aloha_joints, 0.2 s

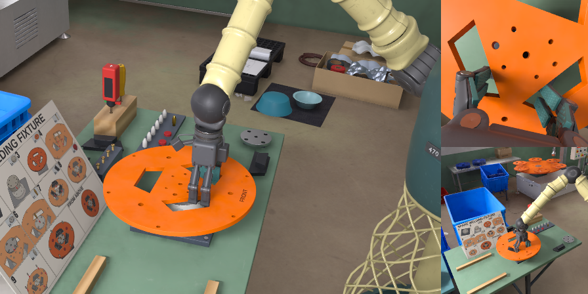R joints 136 18 22 102 -40 -46 75, 753 -181 113, -1 1 -100, -65 -76 -1, 92. Torso joints 578. Base. Camera 1308 813 911, -44 -74 -51, -88 46 9
[2.368, 0.322, 0.382, 1.784, -0.693, -0.802, 1.302, 0.82, 0.578, 0.000, 0.000, 0.000]

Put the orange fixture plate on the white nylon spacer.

[2.395, 0.324, 0.359, 1.817, -0.717, -0.779, 1.318, 0.74, 0.579, 0.000, 0.000, 0.000]
